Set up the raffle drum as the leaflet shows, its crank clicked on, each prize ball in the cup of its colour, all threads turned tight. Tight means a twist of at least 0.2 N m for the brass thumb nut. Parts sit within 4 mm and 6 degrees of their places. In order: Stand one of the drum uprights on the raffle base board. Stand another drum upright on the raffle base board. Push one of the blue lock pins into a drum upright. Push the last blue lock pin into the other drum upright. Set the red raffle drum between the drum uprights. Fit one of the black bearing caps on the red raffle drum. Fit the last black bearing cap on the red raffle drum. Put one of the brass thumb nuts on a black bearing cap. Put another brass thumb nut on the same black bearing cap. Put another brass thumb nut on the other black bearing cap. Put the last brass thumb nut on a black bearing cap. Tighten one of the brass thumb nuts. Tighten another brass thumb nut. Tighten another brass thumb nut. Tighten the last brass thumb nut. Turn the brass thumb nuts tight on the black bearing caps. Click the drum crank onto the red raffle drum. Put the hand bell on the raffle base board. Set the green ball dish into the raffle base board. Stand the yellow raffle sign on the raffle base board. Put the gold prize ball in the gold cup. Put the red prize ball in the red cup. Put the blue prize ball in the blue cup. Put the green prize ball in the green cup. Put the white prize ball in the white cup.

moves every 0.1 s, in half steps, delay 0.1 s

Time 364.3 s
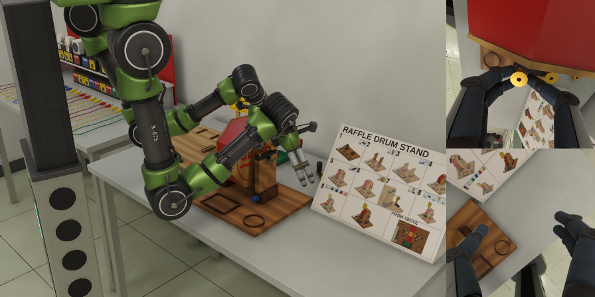C524 R549657566536593504511499401101t500440645i512558647m488558647e460647520 L523659617500600500563500578015t500516645i512484646m488485646e436641612

L498514498
L498514500
L498514500
L498514500
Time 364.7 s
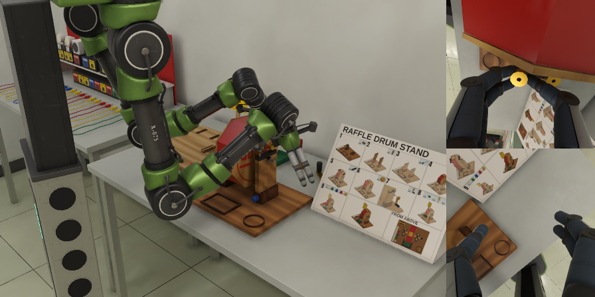C524 R549657566536593504511499401101t500440645i512558647m488558647e460647520 L524661617500600500563500578015t500516645i512484646m488485646e435642612

L498514500
L498512500
L498512500
L498512500
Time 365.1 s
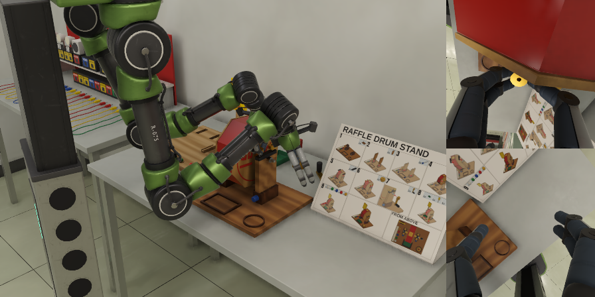C524 R549657566536593504511499401101t500440645i512558647m488558647e460647520 L524664617500600500563500578015t500516645i512484646m488485646e434642613

L498512500500508500500
L498508500500524500500
L498502500500536500500i500510497
L498502500500544498500
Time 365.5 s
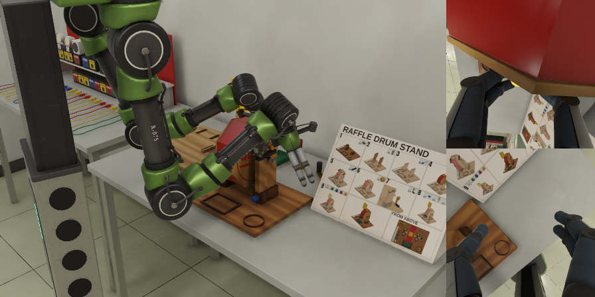C524 R549657566536593504511499401101t500440645i512558647m488558647e460647520 L524665617500600500568500573015t500516645i512484646m488485646e433642613

L498502500500548498500
L498502500500550498500
L498502500500542500500
hold
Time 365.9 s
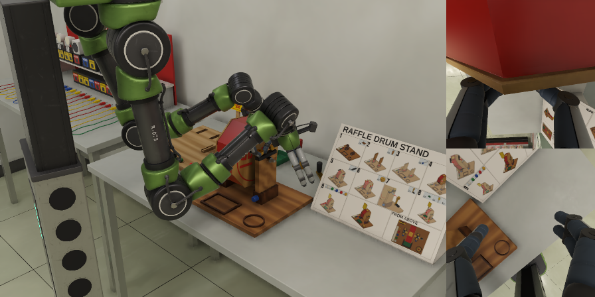C524 R549657566536593504511499401101t500440645i512558647m488558647e460647520 L524665617500600500585500553015t500516645i512484646m488485646e430643614

L498502500500512500500
hold
hold
hold
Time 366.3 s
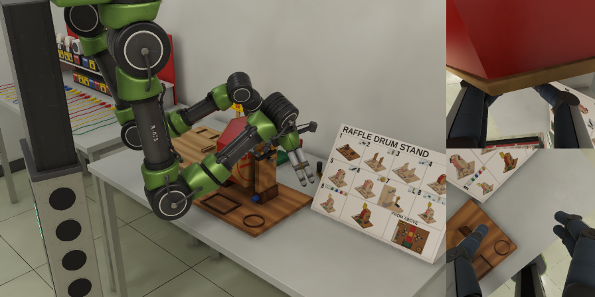C524 R549657566536593504511499401101t500440645i512558647m488558647e460647520 L524665617500600500589500546015t500516645i512484646m488485646e429644614

L498498500
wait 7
L498502500t500491497i500507498m500506498
Lt500498499i500502499m500502499
L498504500t500501500i500499500m500499500
L498498500t500502500i500498500m500498500
L498476500t500503500i500497500m500497500
L502448502500498500500t500505500i500496500m500495500
L523416509498490502500t500508500i500492500m500491500
